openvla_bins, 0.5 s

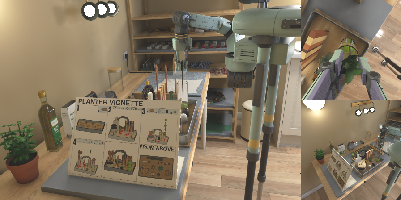R 169 -182 1343, 7 88 47, 96 -18 19, 25. Base. Camera 625, -7 -93 -37

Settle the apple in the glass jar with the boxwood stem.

127 127 125 128 128 128 27 128 128 128
